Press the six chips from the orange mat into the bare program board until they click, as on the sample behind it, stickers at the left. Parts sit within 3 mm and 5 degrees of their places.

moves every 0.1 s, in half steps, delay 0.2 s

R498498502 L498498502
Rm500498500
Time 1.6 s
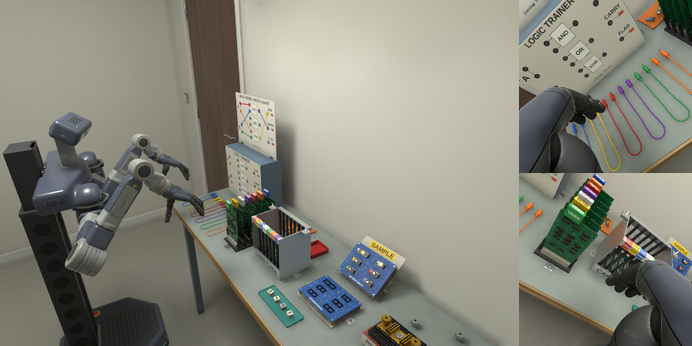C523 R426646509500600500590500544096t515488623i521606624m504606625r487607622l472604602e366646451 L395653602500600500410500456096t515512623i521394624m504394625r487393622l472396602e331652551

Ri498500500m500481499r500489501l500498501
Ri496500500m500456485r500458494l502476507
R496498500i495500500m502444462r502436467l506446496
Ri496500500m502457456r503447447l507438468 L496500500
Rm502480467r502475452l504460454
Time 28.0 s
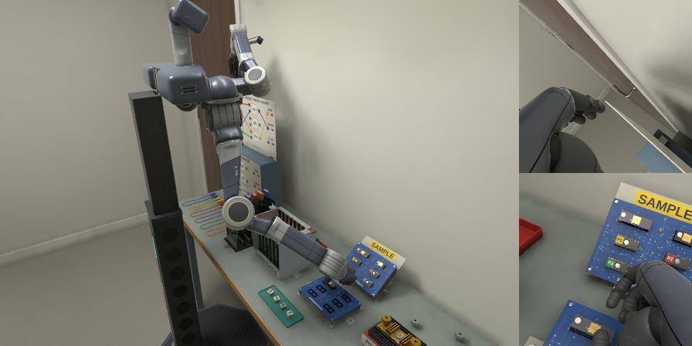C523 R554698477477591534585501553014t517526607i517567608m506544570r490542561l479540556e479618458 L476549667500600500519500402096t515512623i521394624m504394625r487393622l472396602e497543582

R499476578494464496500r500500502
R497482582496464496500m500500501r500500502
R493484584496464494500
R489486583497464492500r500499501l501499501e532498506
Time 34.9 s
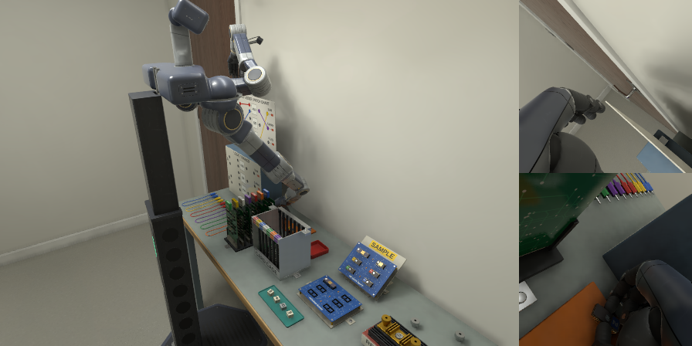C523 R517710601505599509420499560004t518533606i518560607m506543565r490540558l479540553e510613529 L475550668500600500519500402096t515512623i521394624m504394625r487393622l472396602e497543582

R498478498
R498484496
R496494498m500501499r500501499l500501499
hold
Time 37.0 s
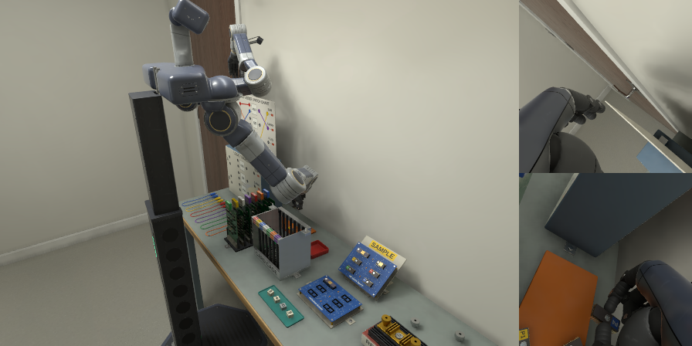C523 R536687586508600501473501596004t518533606i518560608m506545562r490542556l478542551e517614491 L476550668500600500519500402096t515512623i521394624m504394625r487393622l472396602e497543582

R524492465496536500500
R524492465496538500500
R520492465498538500500
R520492465498538500500
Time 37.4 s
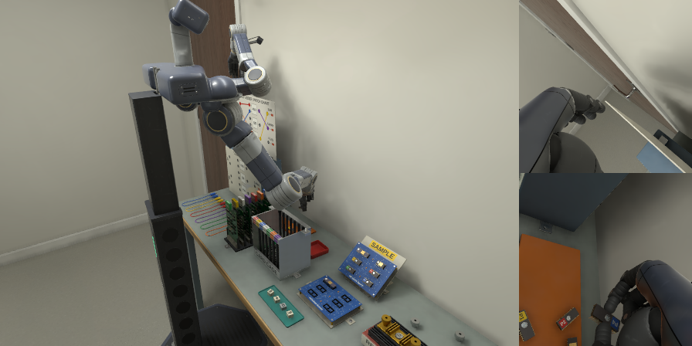C523 R543686578509600497501503600004t518533606i518560608m506545562r490542556l478542551e513616483 L476549668500600500519500402096t515512623i521394624m504394625r487393622l472396602e497543582

R520494465498536500500
R518496465498536500500
R516496463498538500500
R516496463498538500500
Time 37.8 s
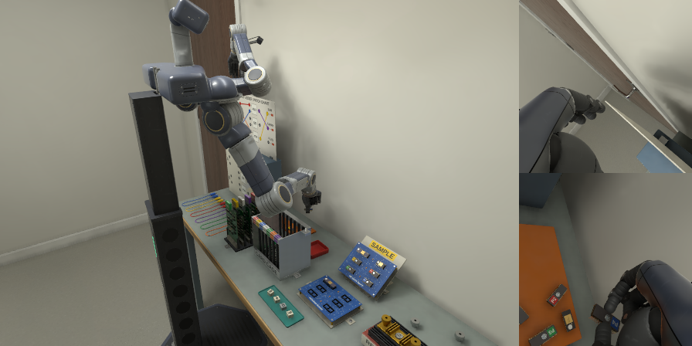C523 R547684571507600494527504596004t518533606i518560608m506545562r490542556l478542551e504620479 L476549668500600500519500402096t515512623i521394624m504394625r487393622l472396602e497543582

R516496465498536500500
R514496465496536500500
R514496463496538500500e467514508
R512498463498538500500e469512508
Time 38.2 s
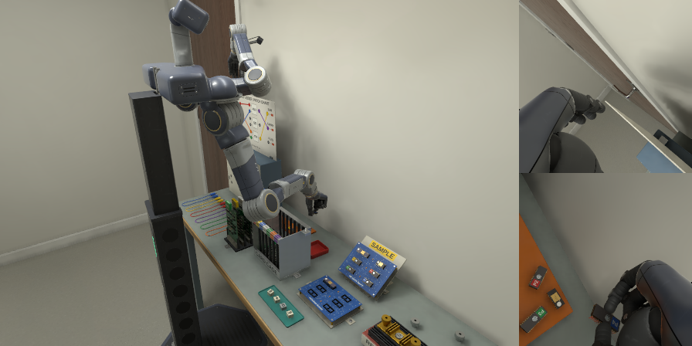C523 R552684562504599491556505583004t518533606i518560608m506545562r490542556l478542551e494624479 L476549668500600500519500402096t515512623i521394624m504394625r487393622l472396602e497543582

R512498463498536500500
R510498461498536500500
R510498461498536500500
R508498462498536500500
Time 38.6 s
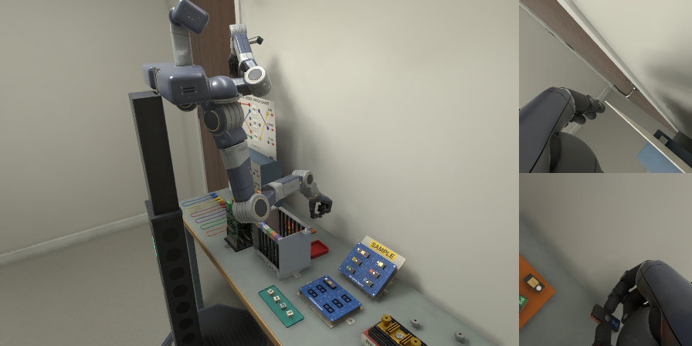C523 R555683554501599488577507563004t518533606i518560608m506545562r490542556l478542551e486628481 L476549668500600500519500402096t515512623i521394624m504394625r487393622l472396602e497543582

R508498460498538500500
R506498462498538500500
R506500460498536500500
R506500460498536500500
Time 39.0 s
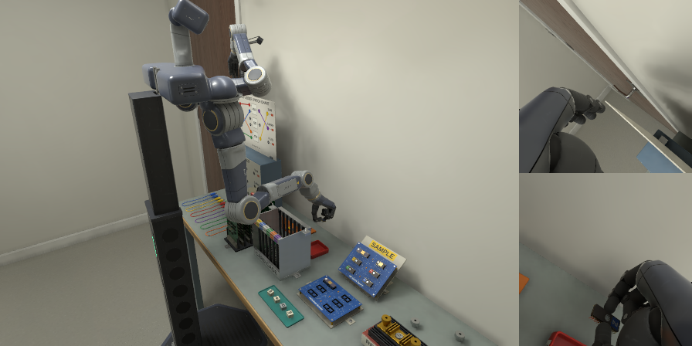C523 R558683546498599487590507542004t518533606i518560608m506545562r490542556l478542551e479630485 L476549668500600500519500402096t515512623i521394624m504394625r487393622l472396602e497543582

R504500460498538502500
R504500460498536500500
R505500458498536500500
R503500458500538500500e510498495
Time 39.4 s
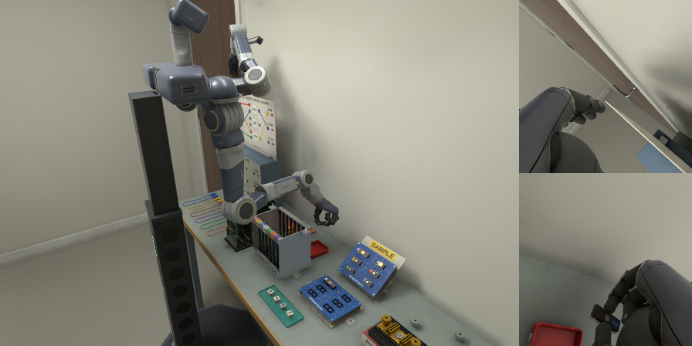C523 R560683536493599488599509510004t518533606i518560608m506545562r490542556l478542551e477631488 L476549668500600500519500402096t515512623i521394624m504394625r487393622l472396602e497543582

R503500460500538500500
R503500458498536500500
R501502458498536500500t500506497i502492495r500501500
R501502458500536500500
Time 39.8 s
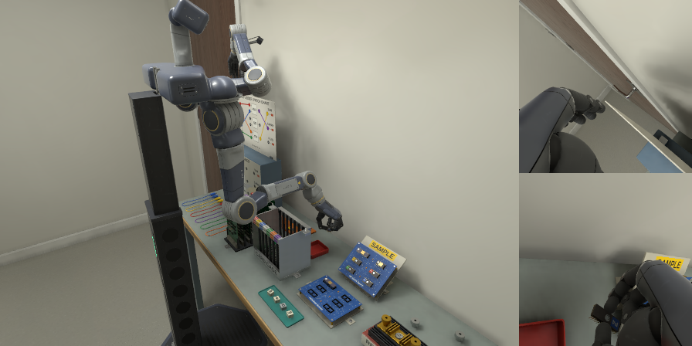C523 R561683527490599490598509481004t518533606i518560608m506545562r490542556l478542551e477631488 L476550668500600500519500402096t515512623i521394624m504394625r487393622l472396602e497543582

R499502460500536500500
R499502460498538502500
R497502458498538502500
R497500458500536500500
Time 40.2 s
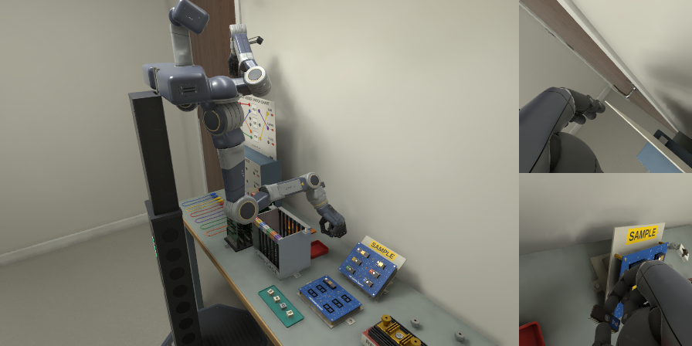C523 R561684518487599493589508455004t518533606i519560607m506545562r490543556l478542551e478631488 L476549668500600500519500402096t515512623i521394624m504394625r487393622l472396602e497543582

R497502458500536500500
R495502458498538500500
R495502460498538500500
R495504460498536500500
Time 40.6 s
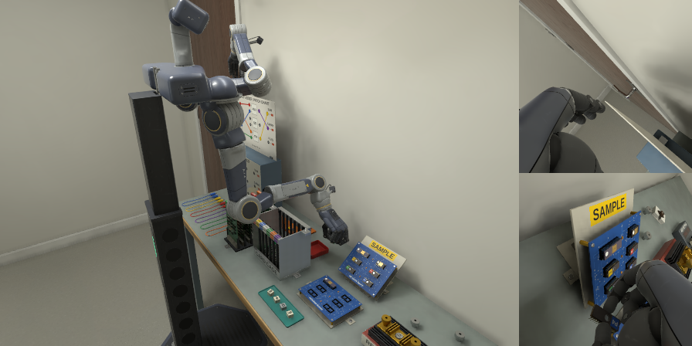C523 R561685509485599497572509431004t518533606i519560607m506545562r490543556l478542551e481630488 L476549668500600500519500402096t515512623i521394624m504394625r487393622l472396602e497543582

R495504458500536498500e515494491
R493504457500536498500
R491504457498538500500
R491504459498538500500
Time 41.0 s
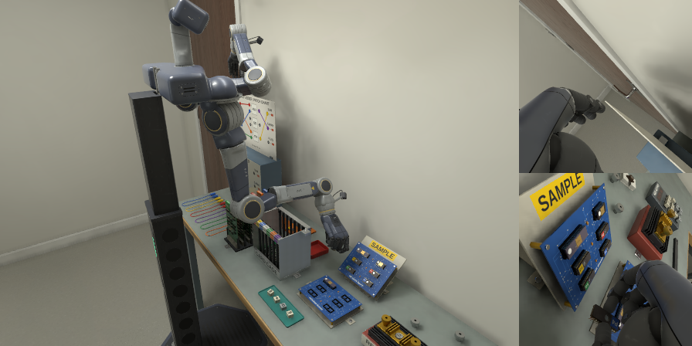C523 R560686500485599501549508413004t518533606i519560607m506545562r490543556l478542551e484629487 L476549668500600500519500402096t515512623i521394624m504394625r487393622l472396602e497543582

R491504459498536500500
R489504457498536500500
R489504457498536500500
R489506459498538500500
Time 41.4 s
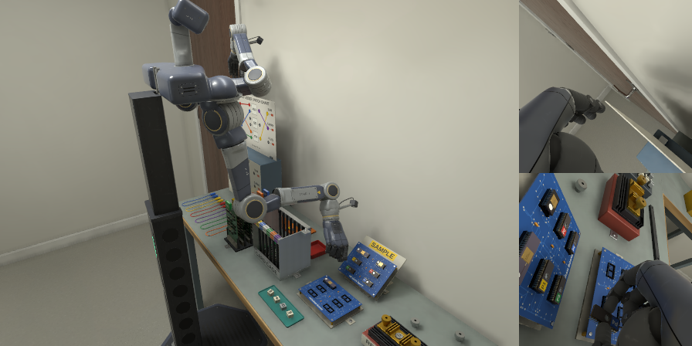C523 R559687490486599504523507403004t518533606i519560607m506545562r490543556l478542551e486629486 L476549668500600500519500402096t515512623i521394624m504394625r487393622l472396602e497543582

R487506459498538500500
R487506459498536500500
R485506459498536500500
R485506459496536500500
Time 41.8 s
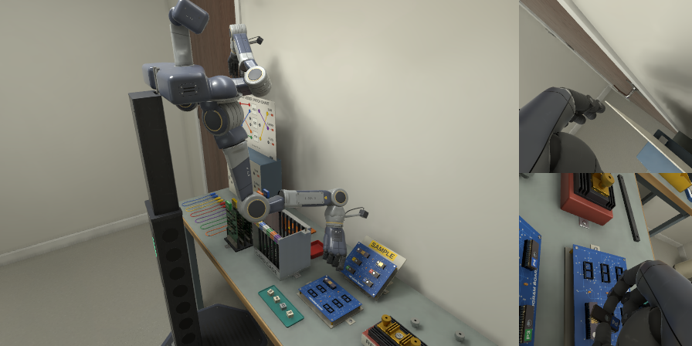C523 R557689481488599506494505400004t518533606i519560607m506545562r490543556l478542551e489628486 L476549668500600500519500402096t515512623i521394624m504394625r487393622l472396602e497543582

R485508459496536500500
R485510459498538500500e517492487
R483510459498538500500e517492485
R482510461496536500500
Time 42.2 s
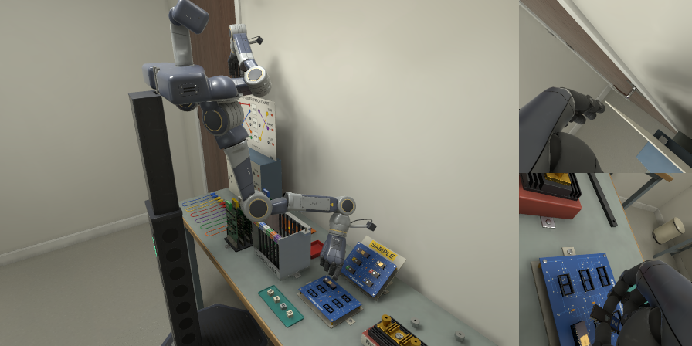C523 R554690473490599507469504405004t518533606i519560607m506545562r490543556l478542551e491627485 L476549668500600500519500402096t515512623i521394624m504394625r487393622l472396602e497543582

R482510461496536500500
R480512461496536500500
R478516463496538502500
R480518465496536502500
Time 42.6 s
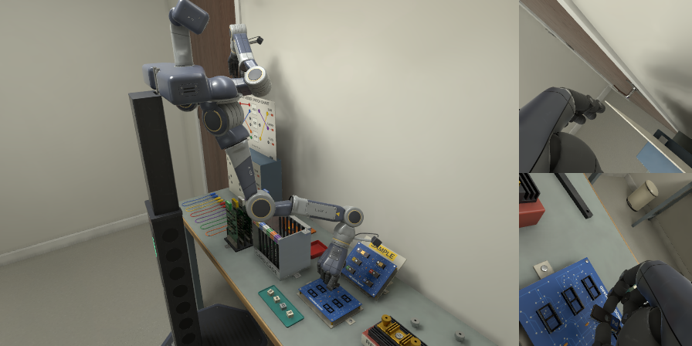C523 R551693463492599508440502420004t518533606i519560607m506545562r490543556l478542551e495625482 L476549667500600500519500402096t515512623i521394624m504394625r487393622l472396602e497543582

R482520467498532500500
R482520473498528500500
R487512485498516500500
R494502496
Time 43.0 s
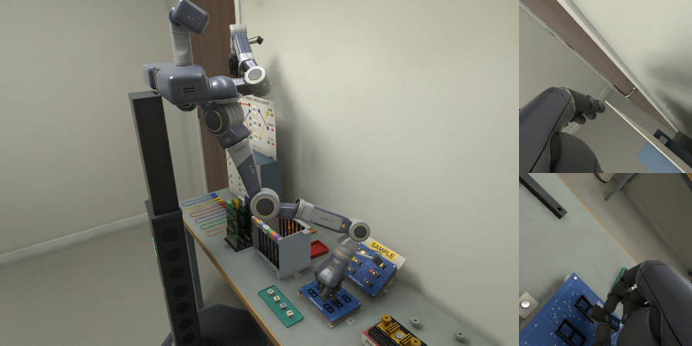C523 R547697455493600507423499437004t518533606i519560607m506545562r490543556l478542551e499623480 L476549668500600500519500402096t515512623i521394624m504394625r487393622l472396602e497543582

hold
R498496502500500500500
R498500500
R496512496498504500500
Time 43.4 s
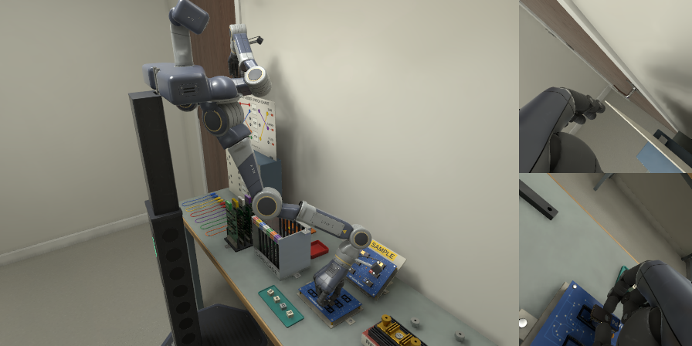C523 R546700452494600507417499445004t518533606i519560607m506545562r490543556l478542551e500622480 L476549667500600500519500402096t515512623i521394624m504394625r487393622l472396602e497543582

R492520494498508500500
R492514496500506500500
hold
hold
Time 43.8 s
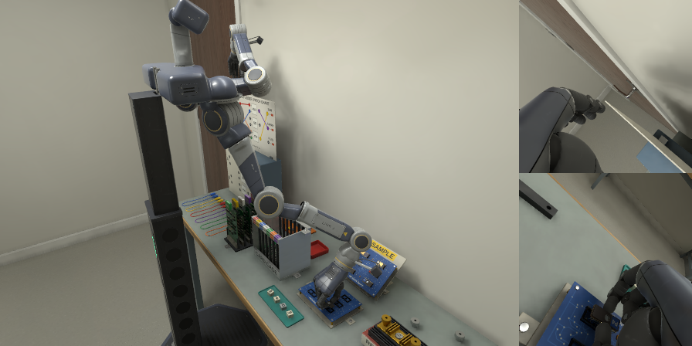C523 R545702451494600506415498448004t518533606i519560607m506545562r490543556l478542551e502621479 L476549668500600500519500402096t515512623i521394624m504394625r487393622l472396602e497543582

hold
Rt501506498
hold
hold
R498498502
